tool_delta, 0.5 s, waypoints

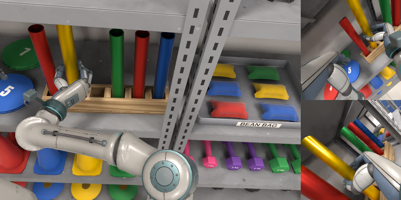R -185 515 537, -31 0 95, 95 -1 31, 32, tips 15 23 122, 21 70 123, 4 70 123, -13 69 120, -28 67 108. L -354 500 413, 0 100 0, -10 0 -100, 93, tips 15 10 122, 21 -103 119, 4 -105 123, -13 -106 119, -28 -102 98. Camera 693, 6 77 64, 100 -8 0

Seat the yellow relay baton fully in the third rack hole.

R538499500500500500485t501515496i500491499m500495499r500497499l500499500 L500500500
